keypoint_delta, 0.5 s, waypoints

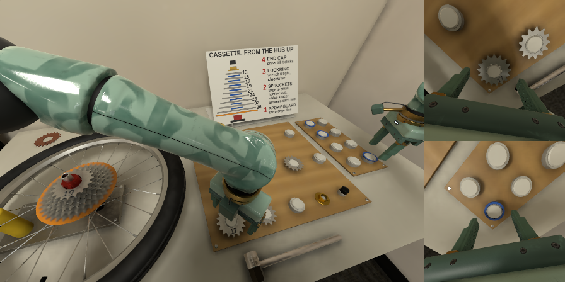R 572 385 373, -1 100 1, 28 -1 96, 63. L 50 386 154, -2 100 0, 78 1 -62, 90. Base. Head -14 43. Camera 443, 0 68 73, 100 0 0

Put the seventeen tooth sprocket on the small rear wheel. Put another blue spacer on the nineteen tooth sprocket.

R498532501501501500501501500 L500532500500501500501501501 B500500500 E502500
